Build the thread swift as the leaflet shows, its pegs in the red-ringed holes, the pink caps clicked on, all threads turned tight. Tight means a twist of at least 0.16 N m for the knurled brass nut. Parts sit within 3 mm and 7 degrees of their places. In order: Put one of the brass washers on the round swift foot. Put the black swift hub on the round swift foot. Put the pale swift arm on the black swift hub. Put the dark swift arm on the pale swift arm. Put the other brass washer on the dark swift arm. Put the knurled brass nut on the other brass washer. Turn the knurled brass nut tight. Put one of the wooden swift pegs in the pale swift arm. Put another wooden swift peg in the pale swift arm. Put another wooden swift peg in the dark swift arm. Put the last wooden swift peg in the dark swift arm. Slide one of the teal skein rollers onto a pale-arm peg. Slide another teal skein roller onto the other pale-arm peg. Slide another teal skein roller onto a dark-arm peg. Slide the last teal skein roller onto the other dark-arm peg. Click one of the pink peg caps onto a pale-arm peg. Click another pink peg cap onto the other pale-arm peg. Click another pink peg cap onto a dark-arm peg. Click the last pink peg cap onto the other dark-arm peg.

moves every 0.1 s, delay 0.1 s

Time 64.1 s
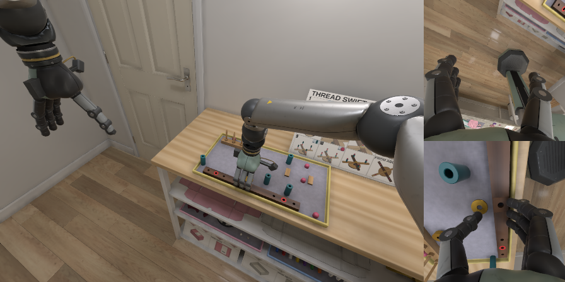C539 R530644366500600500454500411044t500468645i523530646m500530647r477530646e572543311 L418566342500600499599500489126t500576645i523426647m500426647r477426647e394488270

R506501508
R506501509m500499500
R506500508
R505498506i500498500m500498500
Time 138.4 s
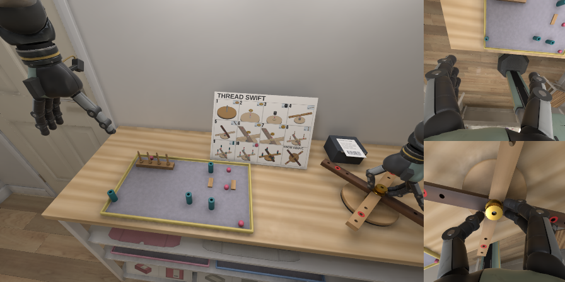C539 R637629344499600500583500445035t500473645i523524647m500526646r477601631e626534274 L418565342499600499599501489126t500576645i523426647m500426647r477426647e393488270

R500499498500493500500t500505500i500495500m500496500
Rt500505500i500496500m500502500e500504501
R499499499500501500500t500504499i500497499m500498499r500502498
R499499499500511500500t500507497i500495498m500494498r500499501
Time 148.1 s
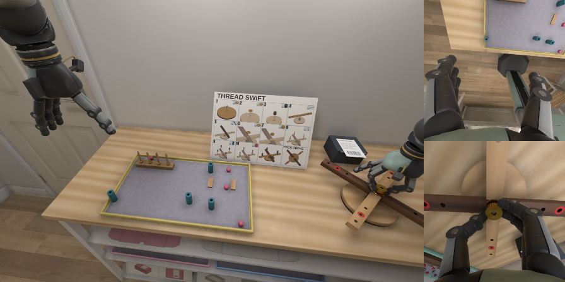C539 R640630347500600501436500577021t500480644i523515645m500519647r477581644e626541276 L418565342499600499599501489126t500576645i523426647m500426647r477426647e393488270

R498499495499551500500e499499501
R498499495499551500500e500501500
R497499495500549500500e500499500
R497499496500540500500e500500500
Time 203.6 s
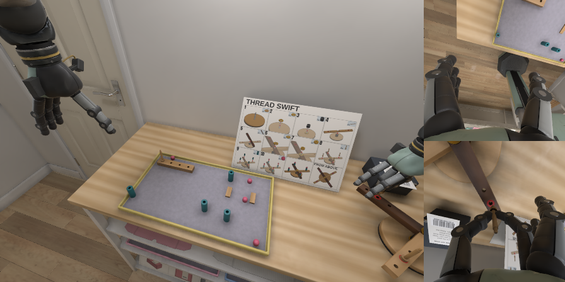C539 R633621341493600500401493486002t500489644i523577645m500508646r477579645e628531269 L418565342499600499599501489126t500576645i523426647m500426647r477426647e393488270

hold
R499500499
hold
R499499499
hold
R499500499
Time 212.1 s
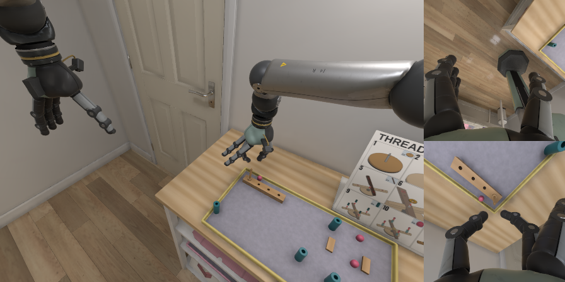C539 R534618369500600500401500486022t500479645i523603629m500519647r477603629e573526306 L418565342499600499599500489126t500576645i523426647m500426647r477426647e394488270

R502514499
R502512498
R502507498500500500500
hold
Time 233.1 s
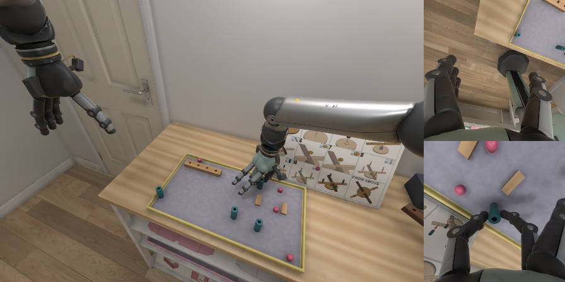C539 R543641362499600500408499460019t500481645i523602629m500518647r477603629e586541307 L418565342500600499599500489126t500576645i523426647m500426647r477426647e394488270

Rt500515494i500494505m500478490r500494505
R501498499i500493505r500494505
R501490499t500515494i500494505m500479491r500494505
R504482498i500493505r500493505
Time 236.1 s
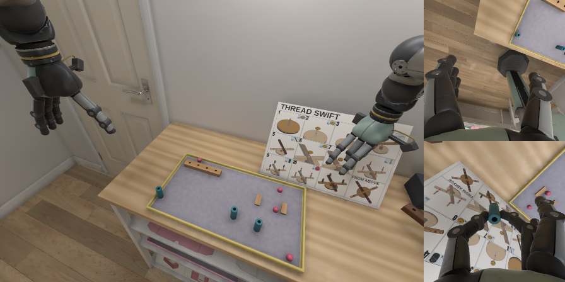C539 R607603353500600500408500460015t500482644i523577645m500516646r477578645e614519280 L418565342499600499599500489126t500576645i523426647m500426647r477426647e394488270

B502473473
B502460460
B502449450
R506502498 B503443444
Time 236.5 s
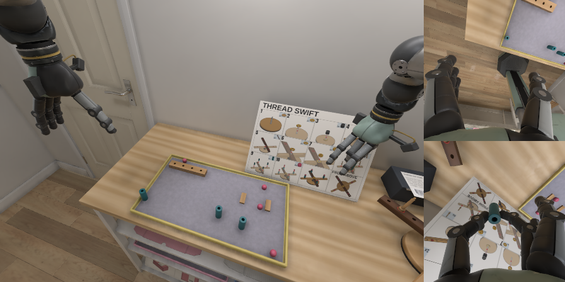C539 R609602353501600500408501460015t500483644i523577645m500516646r477578645e617519280 L419565342500600499599500489126t500576645i523426647m500426647r477426647e397487270

B503440441
B502442442
B501447447
B502456455
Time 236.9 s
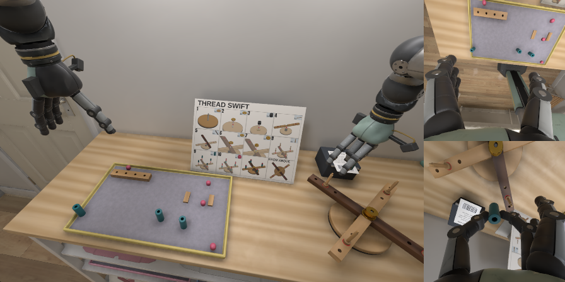C539 R607603353499600500408499460015t500482644i523577645m500516646r477578645e613518279 L418565342499600499599501489126t500576645i523426647m500426647r477426647e392488269

B502467466
B501480478
hold
hold
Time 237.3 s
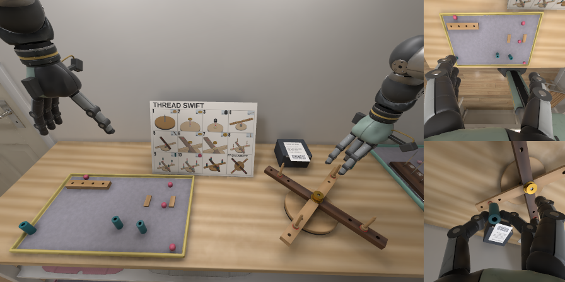C539 R606603353499600500408499460015t500482644i523577645m500516646r477578645e612518280 L417564342499600499599501489126t500576645i523426647m500426647r477426647e391488270

hold
hold
hold
hold
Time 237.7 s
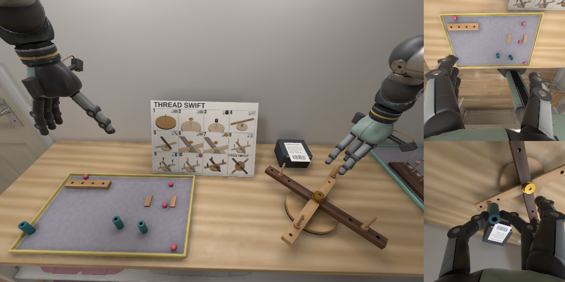C539 R607602353500600500408500460015t500482644i523577645m500516646r477578645e616519280 L418565342500600499599500489126t500576645i523426647m500426647r477426647e395488270

hold
hold
hold
R498501508
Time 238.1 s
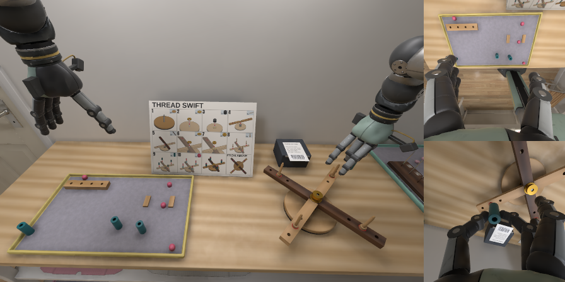C539 R607603353500600500408500460015t500482644i523577645m500516646r477578645e614519280 L418565342499600499599501489126t500576645i523426647m500426647r477426647e393488270

R500504517499499501500
R500505520499499502500
R499505517
R500506509500500501500
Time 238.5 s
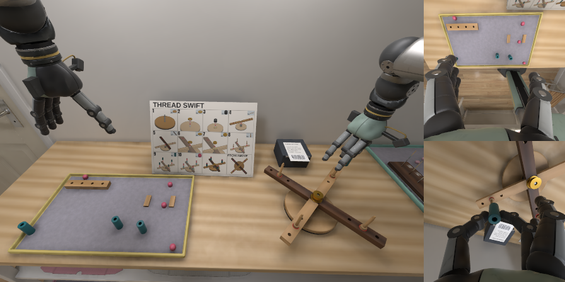C539 R607604360498600499409498460015t500483644i523577645m500516646r477578645e609520286 L418565342499600499599501489126t500576645i523426647m500426647r477426647e394488270

R500506501
hold
R500500498
hold
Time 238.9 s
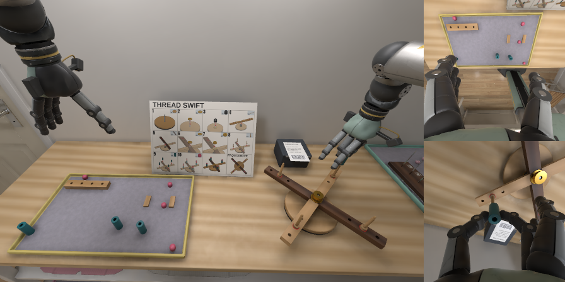C539 R607607362497600498409497459015t500483644i523577645m500516646r477578645e607522289 L418565342499600499599501489126t500576645i523426647m500426647r477426647e394488270

R500500499
hold
hold
R501499498
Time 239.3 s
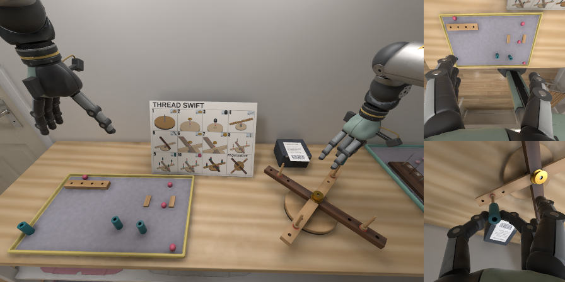C539 R607607362497600499409497459015t500482644i523577645m500516646r477578645e607522289 L418565342499600499599500489126t500576645i523426647m500426647r477426647e394488270

R501499497
hold
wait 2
R500500499
R500503499
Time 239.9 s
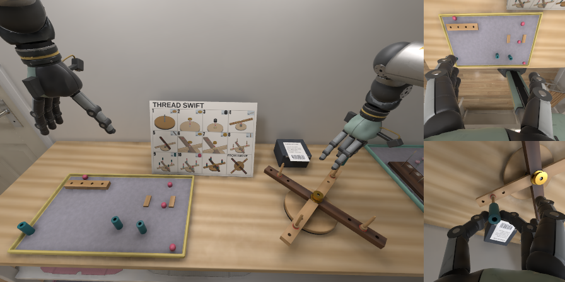C539 R607607362497600499409497460015t500483644i523577645m500516646r477578645e608522288 L418565342499600499599500489126t500576645i523426647m500426647r477426647e394488270

R500506499
R500508499
R500508499
R500506498
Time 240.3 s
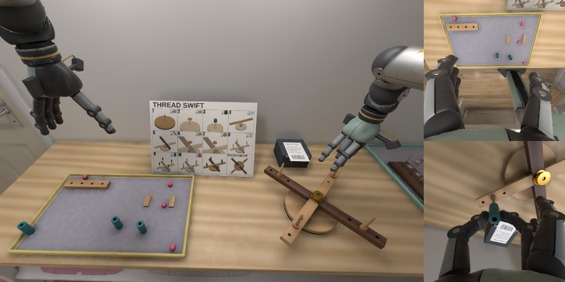C539 R607610362497600499409497460015t500482644i523577645m500516646r477578645e608524289 L418565342499600499599500489126t500576645i523426647m500426647r477426647e394488270

R500503498
R499500499500499500500
R499499499
hold
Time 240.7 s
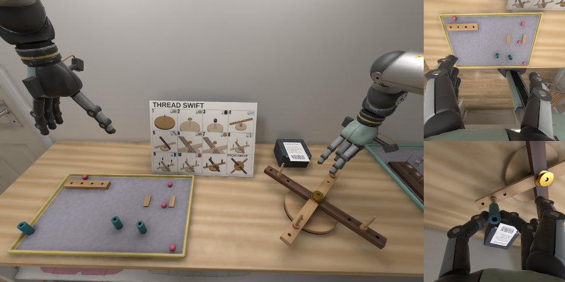C539 R607612362497600498409497459015t500483644i523577645m500516646r477578645e608525289 L418565342499600499599501489126t500576645i523426647m500426647r477426647e394488270

R500501498
R500509499
R500517499
R500519498
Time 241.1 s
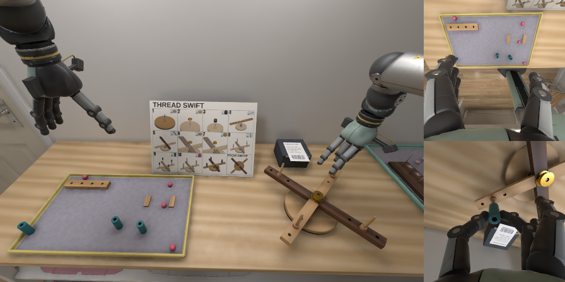C539 R607613362497600498409497459015t500483644i523577645m500516646r477578645e608526289 L418565342499600499599500489126t500576645i523426647m500426647r477426647e394488270

R500516499
R500511499
R500506498
R500503498
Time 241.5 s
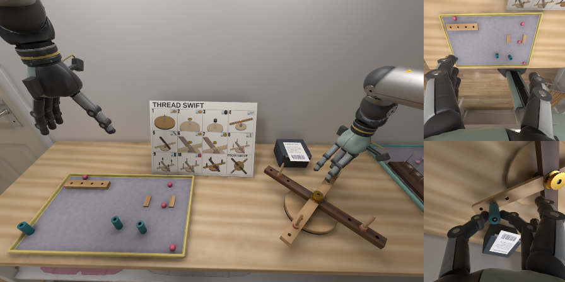C539 R607621362497600498409497459015t500483644i523577645m500516646r477578645e609530290 L418565342499600499599501489126t500576645i523426647m500426647r477426647e394488270

hold
hold
hold
Rt500507497m500489496
R500501498t500501500m500499500
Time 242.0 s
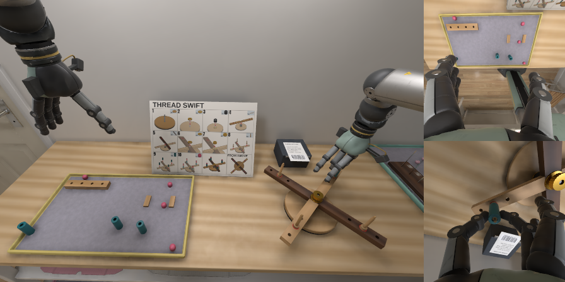C539 R607622362497600498409497459016t500482644i523577645m500516646r477578645e610530290 L418565342499600499599500489126t500576645i523426647m500426647r477426647e394488270

Rt500499500m500501500
Rt500499500
Rt500499500m500500499
R499497499t500499500m500500499
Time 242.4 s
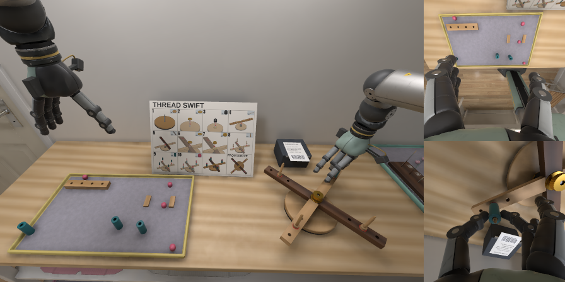C539 R607622362497600498409497459019t500481645i523577645m500518647r477578645e610530290 L418565342499600499599500489126t500576645i523426647m500426647r477426647e394488270

R498487500t500495500i500502499m500505500r500502499
R494477501t500492500i500512494m500507500r500513493
R486474505t500493500i500514492r500516491
R476475509500499499500t500496500i500517490r500516491
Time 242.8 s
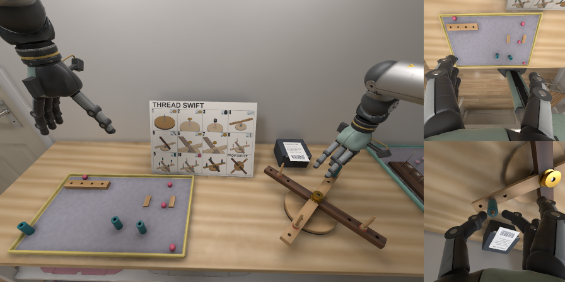C539 R605616363497600499409497459029t500476645i523583642m500522646r477584642e609528290 L418565342499600499599501489126t500576645i523426647m500426647r477426647e394488270

R462477512500498499500t500499500i500515490m500501500r500512491e471487515
R451479514500497500500i500512492r500509493
R445486512500496500500r500507494
R442493509501496499500r500507494
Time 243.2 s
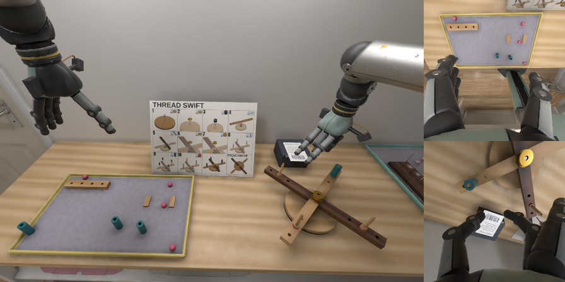C539 R588607369498600499410497456033t500474645i523601631m500525646r477597634e599522295 L418565342499600499599501489126t500576645i523426647m500426647r477426647e394488270

R441502504501497499500i500502498r500504496
R442509500500497500500
R441513498500496500500
R443513499501496500500i500503497
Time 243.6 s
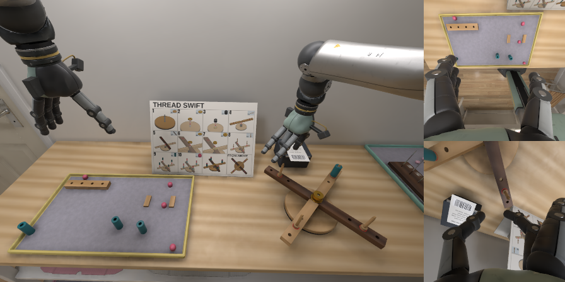C539 R562609371499600499413499451033t500474645i523600631m500525646r477602630e587523301 L418565342499600499599500489126t500576645i523426647m500426647r477426647e394488270

R444513498501497500500e469507512
R447513498501497500500e466507512
R455511498500497500500
R463508498500498500500
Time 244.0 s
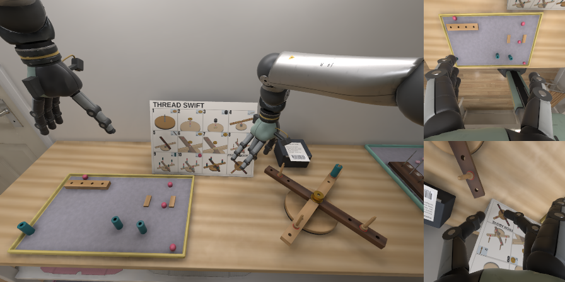C539 R538615370500600500416500446033t500474645i523600631m500525646r477603629e575526306 L418565342499600499599500489126t500576645i523426647m500426647r477426647e394488270

R474506498
R486503498501499501500
R495501498
hold
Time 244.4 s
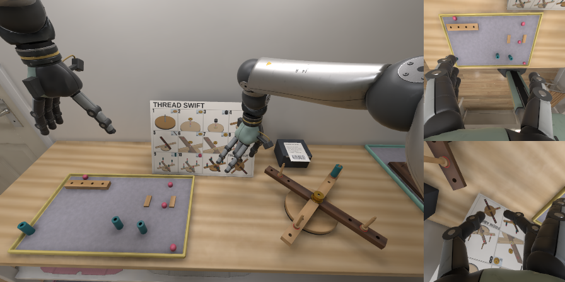C539 R527617370500600500417500445033t500474645i523600631m500525646r477603629e567528308 L418565342500600499599500489126t500576645i523426647m500426647r477426647e394488270

R501499499
hold
hold
B496504502
